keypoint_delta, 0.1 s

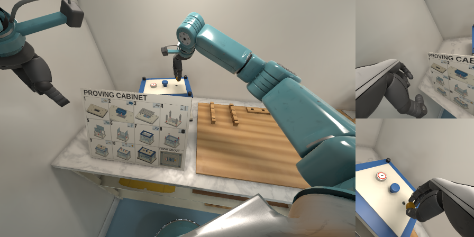R 4 269 541, 1 100 0, -21 0 98, 13, tips 15 33 124, 24 61 125, 7 60 125. L -269 162 215, 1 100 0, 84 -1 -55, 30, tips 16 -16 107, 16 -78 107, 6 -44 74. Base. Head -22 46. Camera 505, 0 72 70, 100 0 0

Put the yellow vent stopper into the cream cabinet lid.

R502498497497501514502501490t502516495i498492497m500493497 L502499497496499504503499499t500500500i500500500m500500499 B505501507
